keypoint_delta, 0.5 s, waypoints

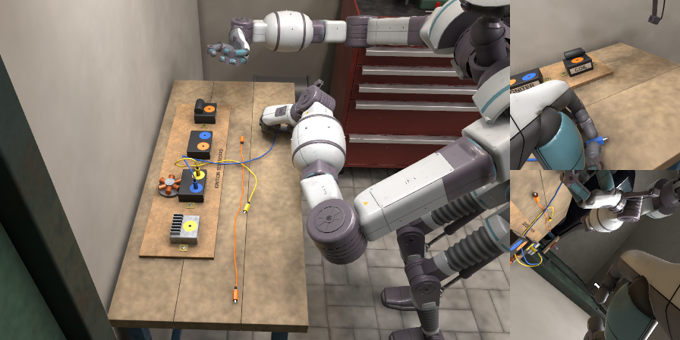R -119 739 1310, -70 -25 -67, 70 -1 -72, 11, tips 24 36 133, 26 81 135, 9 54 93. L 80 971 1223, 4 93 36, 99 3 -17, 0, tips 25 -42 133, 27 -68 135, 9 -55 89. Base. Camera 972, 1 68 73, 100 -1 0

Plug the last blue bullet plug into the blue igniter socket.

R500500500t500500500i499501500m500500500 L508451507483507484484503487t500494498i501505498m500500494 B500500500
